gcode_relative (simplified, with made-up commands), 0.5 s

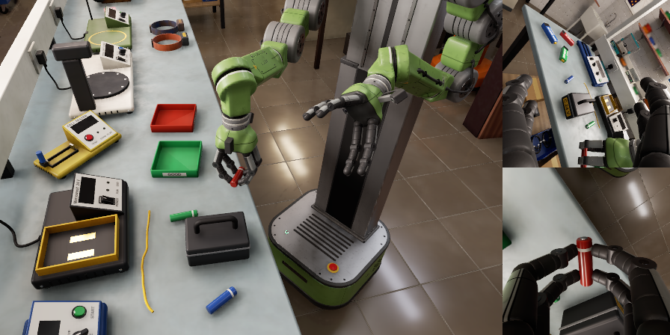R 537 -3 56, 2 5 -100, -44 90 3, 12, tips 18 -16 144, 18 13 144, -18 14 144, -18 -15 144. L 464 202 234, 95 13 -27, 30 -57 76, 126, tips 18 74 147, 18 -74 147, -18 -74 147, -18 74 147. Camera 972 482 664, -52 -53 -67, -72 70 1

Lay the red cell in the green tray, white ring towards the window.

T1 G91 G1 X9.0 Y-29.6 Z6.4 A0.8 B-3.4 C19.9 S0.0
T2 G91 G1 X-0.2 Y-0.3 Z0.1
